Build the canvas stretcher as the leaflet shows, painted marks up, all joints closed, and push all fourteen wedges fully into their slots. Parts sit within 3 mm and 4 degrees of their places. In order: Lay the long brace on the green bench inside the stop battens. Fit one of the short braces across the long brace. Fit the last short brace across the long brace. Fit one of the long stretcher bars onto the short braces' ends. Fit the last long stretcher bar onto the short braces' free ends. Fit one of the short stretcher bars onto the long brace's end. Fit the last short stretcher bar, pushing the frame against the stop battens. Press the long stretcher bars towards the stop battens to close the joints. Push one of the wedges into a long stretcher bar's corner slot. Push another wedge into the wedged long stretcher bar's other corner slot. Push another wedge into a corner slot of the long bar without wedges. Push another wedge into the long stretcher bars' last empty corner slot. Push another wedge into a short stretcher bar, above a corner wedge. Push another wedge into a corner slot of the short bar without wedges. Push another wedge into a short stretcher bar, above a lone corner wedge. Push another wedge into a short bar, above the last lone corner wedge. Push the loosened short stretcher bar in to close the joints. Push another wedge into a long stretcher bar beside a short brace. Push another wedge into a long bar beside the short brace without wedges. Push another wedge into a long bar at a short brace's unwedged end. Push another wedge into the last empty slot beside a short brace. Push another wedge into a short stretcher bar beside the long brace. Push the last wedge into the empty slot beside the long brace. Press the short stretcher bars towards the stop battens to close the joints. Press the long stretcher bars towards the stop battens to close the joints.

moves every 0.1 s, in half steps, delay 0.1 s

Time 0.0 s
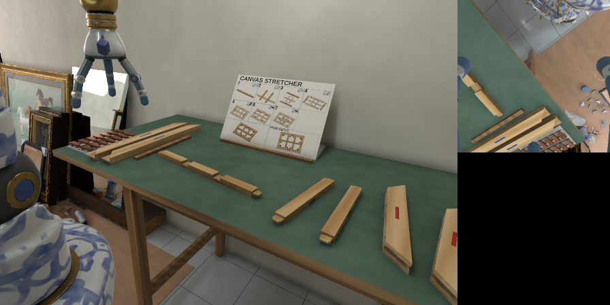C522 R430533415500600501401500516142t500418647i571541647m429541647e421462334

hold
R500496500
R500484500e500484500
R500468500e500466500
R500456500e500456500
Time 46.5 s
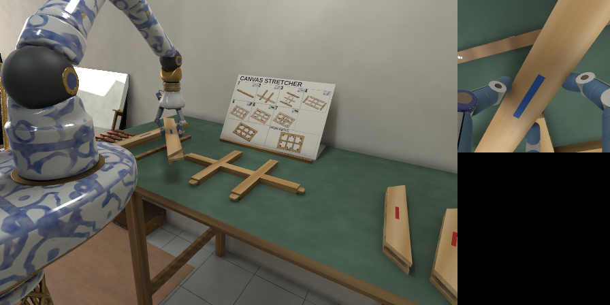C522 R452579493499600500599501510064t500465650i538520647m463520646e423463438

R521496481498568499500
R523498482500568500500
R523498482500568500500
R522498484500568500500e487506505
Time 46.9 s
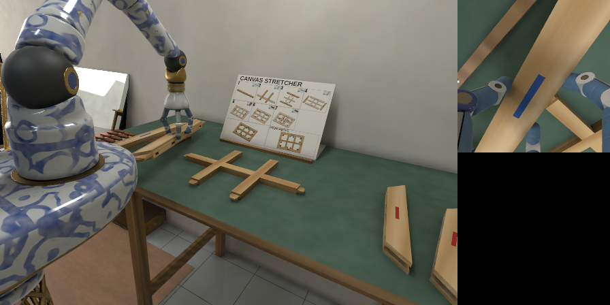C522 R456579489500600500594500465064t500465650i538520647m463520646e421463439

R522498484500568500500
R524498484501568498500
R530496487499568497500
R532498488498568499500
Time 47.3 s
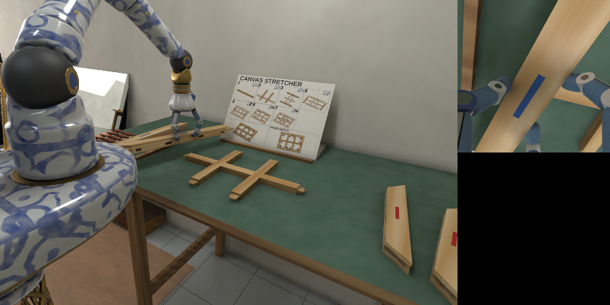C522 R462579485500600501559500419064t500465650i538520647m463520646e419465440

R534498487500568500500
R543498486500568500500
R554498487500566500500
R575498489501564498500
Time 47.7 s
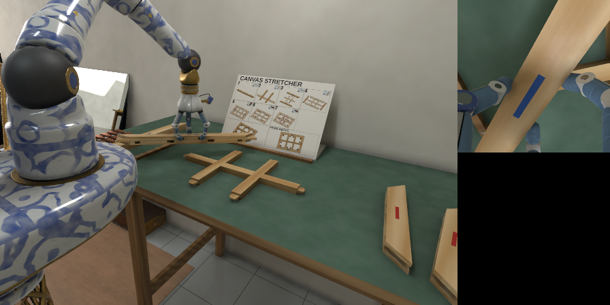C522 R470579483500600500518500402064t500465650i538520647m463520646e420467442

R598498491501560498500
R617498497501548498500
R627498505501534498500
R631498514501528498500
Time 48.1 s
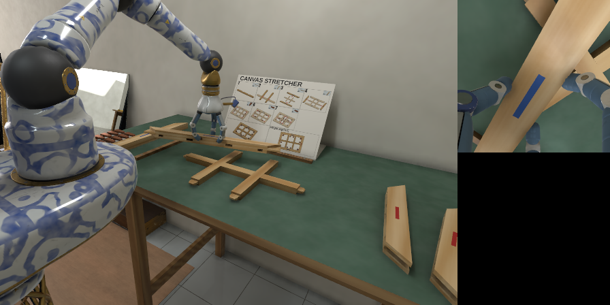C522 R493579482500600500472500404064t500465650i538520647m463520646e434477447

R628498521503524497500
R626498527504522495500
R618500530504522495500
R598516525504518495500
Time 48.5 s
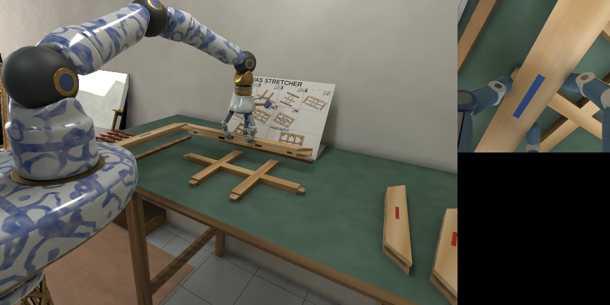C522 R521579487502600501454501411064t500465650i538520647m463520646e456494446

R573534519504512495500
R541548511503506497500
R515554506
R503536503
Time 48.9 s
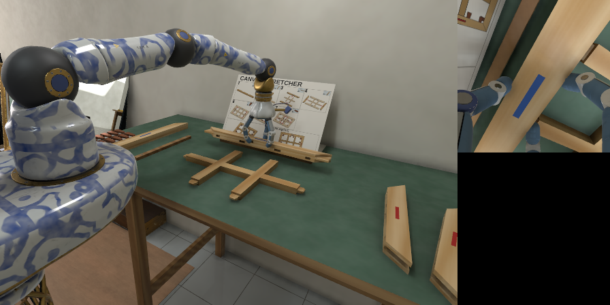C522 R534586490503600501447503415064t500465650i538520647m463520646e467507442

hold
R500498500
hold
hold
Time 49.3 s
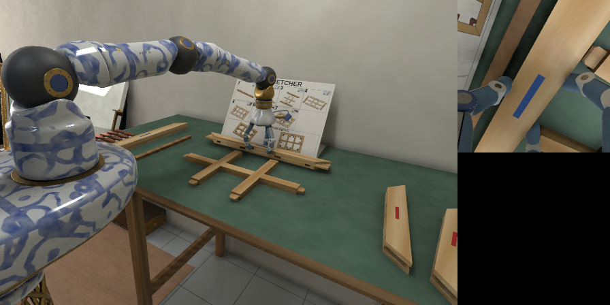C522 R534591490503600502447504415064t500465650i538520647m463520646e468510442

hold
R498506499502500496500
R495516498501500494500
R492516494500500496500
R493508490
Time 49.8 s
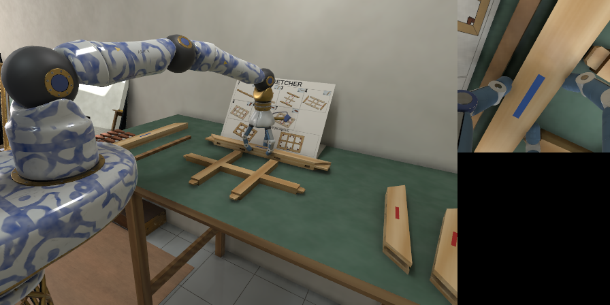C522 R534593490506600503447505415064t500465650i538520647m463520646e465509444

R492504488
R493502486500500500500
R491502485
R490502483
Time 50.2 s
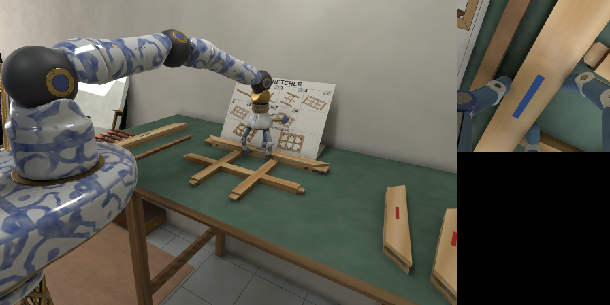C522 R532594488507600504447507415064t500464650i538519647m463519645e462505445

R488502482e483490508
R488502482
R490502487
hold
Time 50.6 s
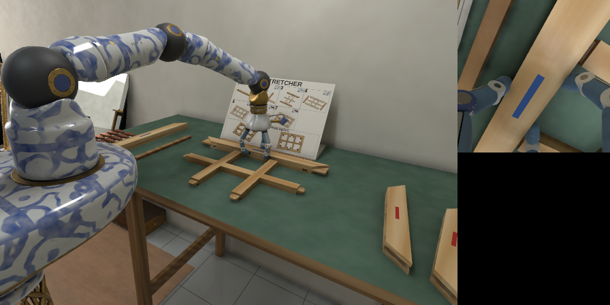C522 R530594484507600504447507415064t500464650i538519647m463519645e459501447

hold
hold
Rt500482499i508505500m489506500
Ri513507499m486508499
Rt500481498i514509499m485509499
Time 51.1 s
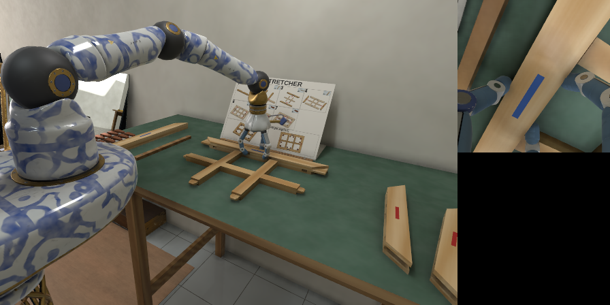C522 R530594484507600503447507415073t500458650i540520647m459521646e458501447

Rt500488497i505504500m495504500
R500500500t500499498i496499500m503500501
Rt500504500i493497501m508498502
Rm511496502
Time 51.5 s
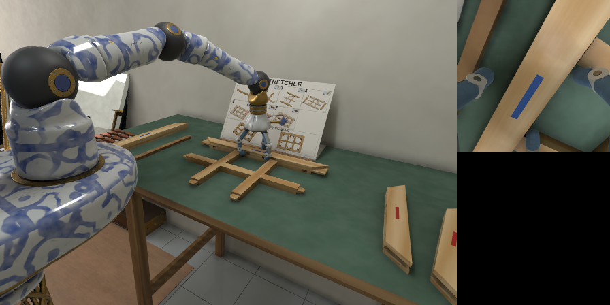C522 R530594484507600503447506415095t500443647i548526646m453526645e459502447

Rt500505500i497499500m505498501
Rt500505499i498500500m500499500
Rm497501500
Rt500503499
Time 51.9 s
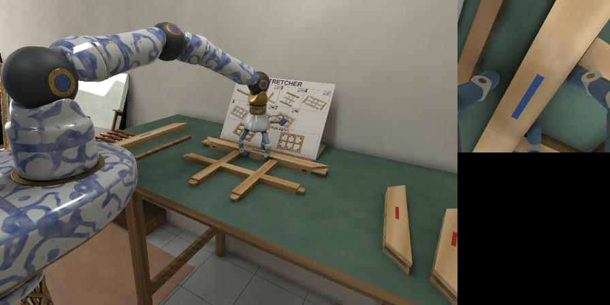C522 R530594484507600503447506415081t500450648i543524647m460523647e459502447

hold
R500494500500498500500
R495468502500490500500
R490442502500476500500
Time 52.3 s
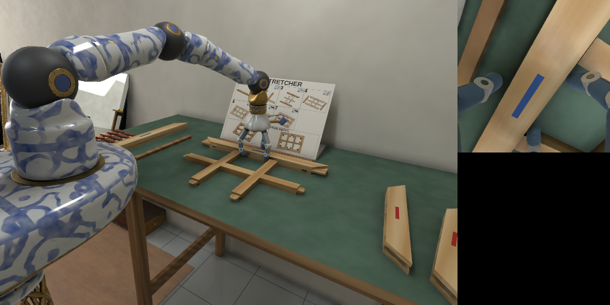C522 R529591484506600503450506414080t500453647i542524647m458524647e458500446

R480446506500446500500
R471466511500418500500
R467486512499404502500
R465494511499402502500
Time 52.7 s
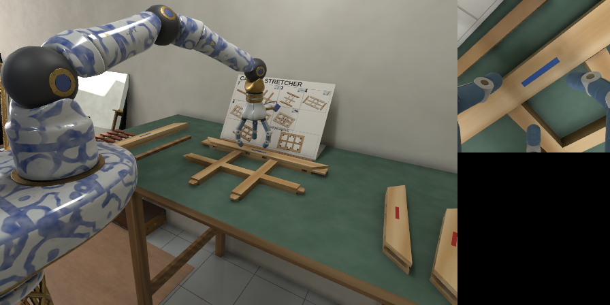C522 R525583486505600506492506401080t500453647i542524647m458524647e456492445

R467498512499402502500
R465500511499402502500
R467500512501404503500
R467498512502402501500e500488496
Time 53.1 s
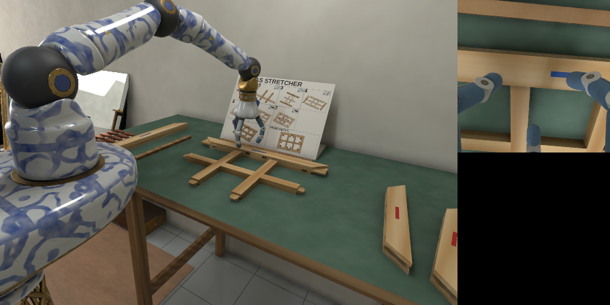C522 R516583489499600507568506427080t500453647i542524647m458524647e456486443

R465500511500402500500
R464500513499404502500
R466498513499402502500
R466500513501402503500
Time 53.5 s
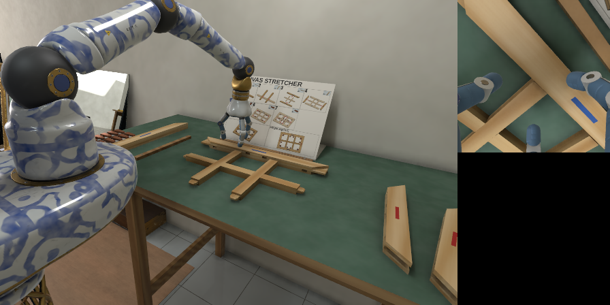C522 R508583492495600504600506492080t500453647i542524647m458524647e456484442

R466500513501404503500
R467500512499404502500
R464500513500402500500
R464498513500404500500
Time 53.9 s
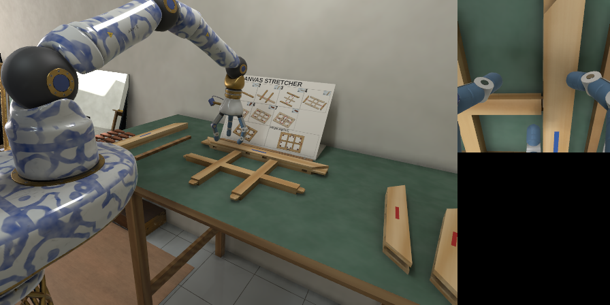C522 R501583494493600500585506553080t500453647i542524647m458524647e456484441

R466498513499404502500
R466500513499402502500
R464500513499402502500
R464498513499404502500
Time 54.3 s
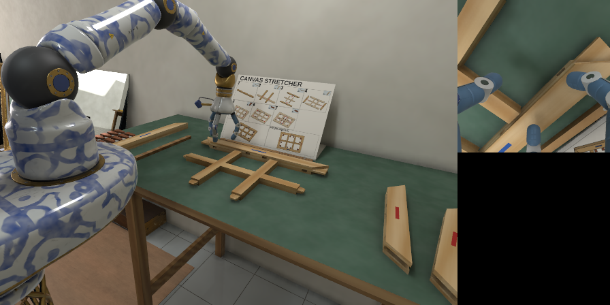C522 R494583497495600495528506596080t500453647i542524647m458524647e455482441

R464500513499404502500e483492504
R464500513500404500500
R463500514500402500500
R461500514499402502500
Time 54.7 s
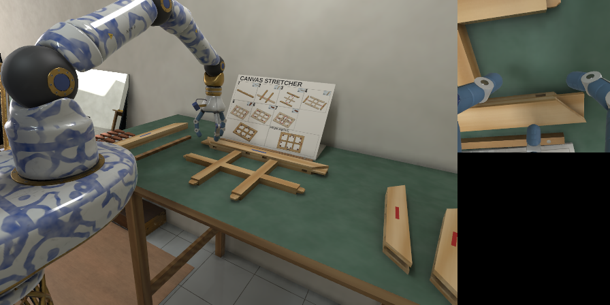C522 R485583500500600493449506586080t500453647i542524647m458524647e451480442

R457500514499402502500
R452500516499404502500
R438498521500404500500
R424498528500410500500
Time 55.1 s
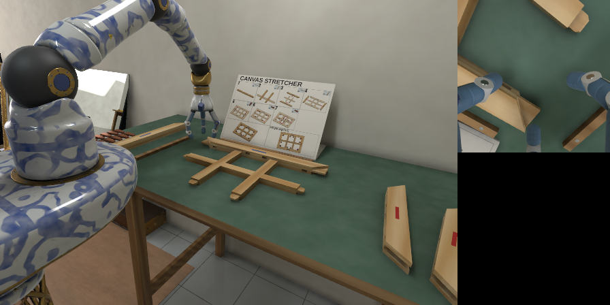C522 R474583503505600494404506529080t500453647i542524647m458524647e449477442

R403500536500440500500
R386500542499476502500
R379500543501512503500
R381500542504536502500
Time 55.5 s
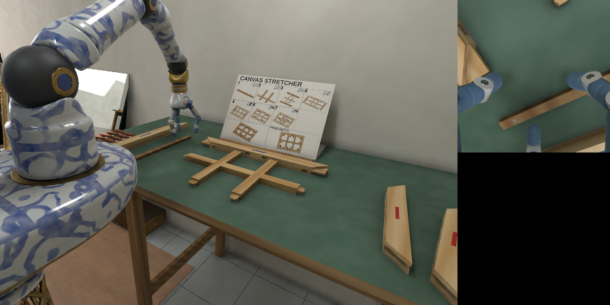C522 R451583512505600496400506506080t500453647i542524647m458524647e439478446

R386500540504544502500
R392498538505544504500
R400498535507540505500
R412500531505536502500
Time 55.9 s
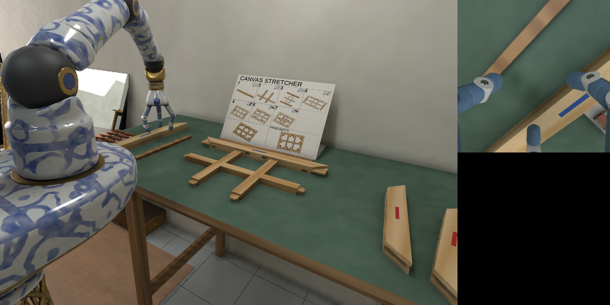C522 R427583520502600497407503537080t500453647i542524647m458524647e426481450

R424500528505530502500
R440500522505522504500
R467498512503512503500
R489500504502504501500
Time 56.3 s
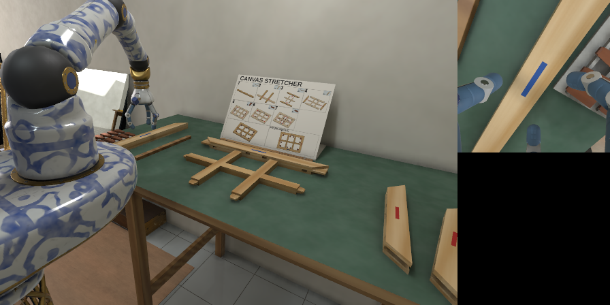C522 R414583524500600500415500552080t500453647i542524647m458524647e420484452

R500500500
hold
R501502498
R497514497
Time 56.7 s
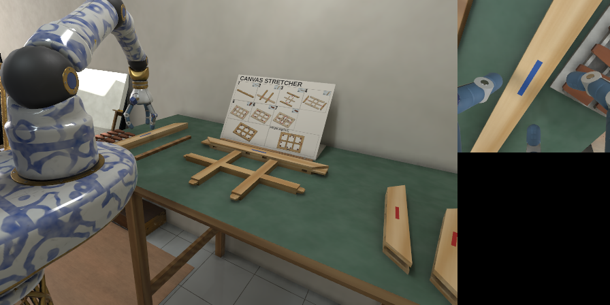C522 R414583525500600500415500553080t500453647i542524647m458524647e419484452

R496528494
R498534495
R501534498
R500530500
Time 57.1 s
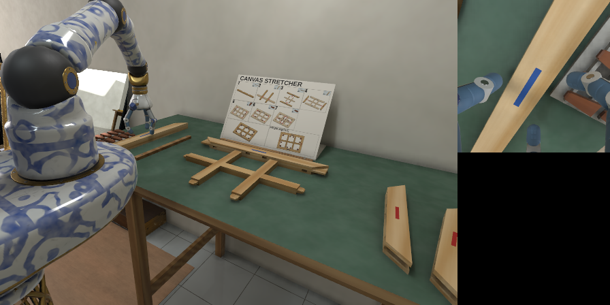C522 R413590524500600500415500553080t500453647i542524647m458524647e419487453

R500524500
R500514500
R500508500
R500504500
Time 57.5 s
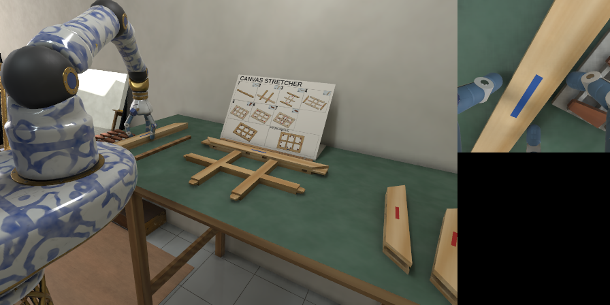C522 R413593524500600500415500553080t500453647i542524647m458524647e419489454

hold
hold
Rt500511500i495498500m504498500
Rt500517501
Rt500517501i496498500
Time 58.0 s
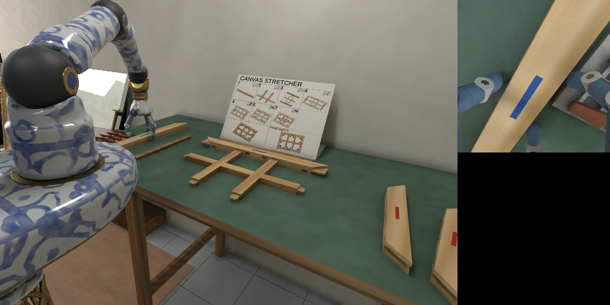C522 R413594524500600500415500553077t500455647i541524647m459524647e419489454

Rt500517499
Rt500519497i498498500m502498499
Rt500522495i498495500m503495499
Rt500524492i497490499m504490498
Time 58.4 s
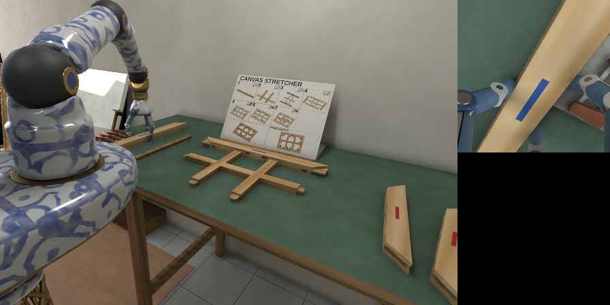C522 R413594524500600500415500553066t500470648i538526647m462526647e419489454

Rt500526489i496485498m504485497
Rt500525488i494481497m505482497
Ri493481497m508480497
hold
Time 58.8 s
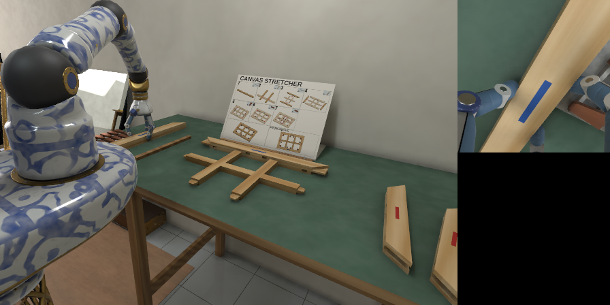C522 R413594524500600500415500553064t500472648i538526647m462527646e419489454

hold
R501468498
R502438495
R513426480500508500500
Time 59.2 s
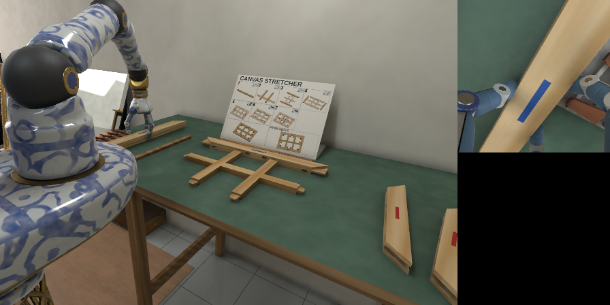C522 R413588523500600500415500553063t500472648i538525647m463526646e419485452

R527434459500516500500e504430465
R546460431500528500500e509422456
R560484404498538499500
R570494391498544499500
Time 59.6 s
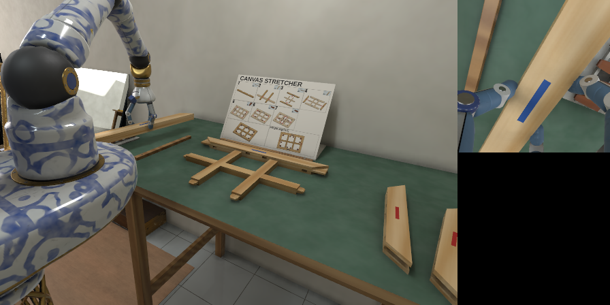C522 R422579510500600501427500568063t500472648i538525647m463526646e421469443

R572496385498546499500
R569498386496546500500
R570498389496546500500
R571498387496546500500
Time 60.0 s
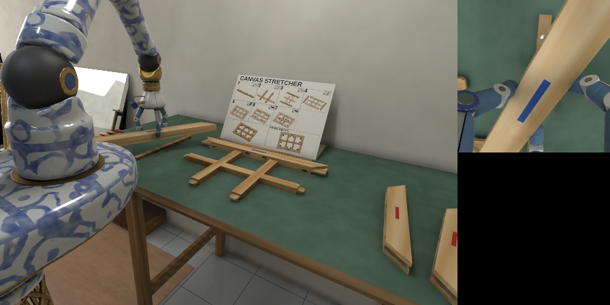C522 R438579485500600500454500589063t500472648i538525646m463526646e427456431

R571498387497544501500
R571498387497544501500
R571498387496544500500
R569498388496546498500
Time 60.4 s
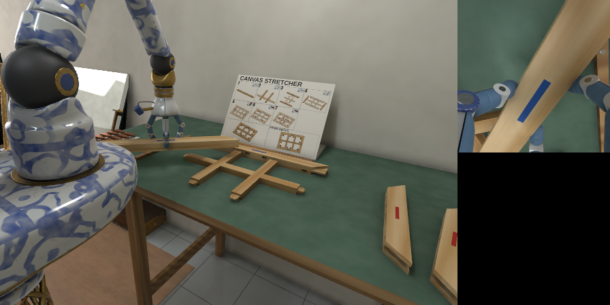C522 R454579461499600499486501599063t500472648i538525646m463526646e433449421

R568498390498544499500
R570498389497544501500
R570498389497544501500
R569498393497544501500
